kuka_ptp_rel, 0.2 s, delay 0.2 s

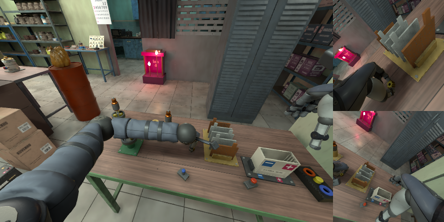R joints 116 56 -75 121 88 -98 64, 450 -206 338, 0 0 -100, 100 0 0, 96, tips 15 -12 123, 21 106 124, 4 106 125, -13 107 122, -28 104 102. L joints 72 29 -86 107 39 -78 73, 544 39 25, 0 0 -100, -99 14 0, 8, tips 15 -31 124, 15 -64 125, 7 -44 65, -9 -41 57, -21 -41 52. Torso joints 593. Camera 133 30 540, 76 28 -59, 34 -94 0

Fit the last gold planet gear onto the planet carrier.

R: PTP_REL {A1 -0.27, A2 0.24, A3 -0.11, A4 0.20, A5 -0.21, A6 0.26, A7 -0.03}
L: PTP_REL {A1 0.67, A2 4.75, A3 1.75, A4 5.24, A5 1.01, A6 -6.17, A7 5.65}
L: GRIP(0.0)
SET_torso({t1 1.9})
